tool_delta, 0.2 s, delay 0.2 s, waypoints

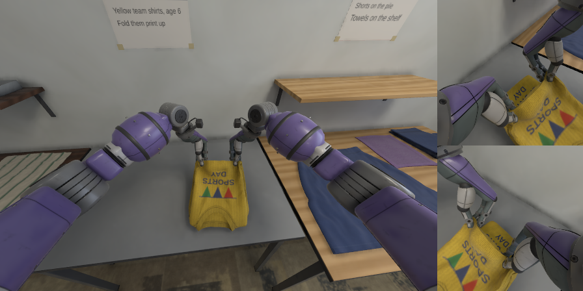R 60 423 406, -13 89 -44, -34 38 86, 1, tips 15 34 125, 21 49 125, 3 49 127, -13 47 121. L -62 424 405, 14 89 -44, -33 -38 -86, 3, tips 15 -34 125, 22 -52 126, 3 -51 126, -13 -47 122. Base. Head 0 40. Camera 582, 0 64 77, 100 0 0

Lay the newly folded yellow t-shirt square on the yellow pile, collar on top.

R495510504500500500499t505542478i497475487m503486492r500500500 L496489504504498500497t505457478i496526487m502514493r500499499 B500499500
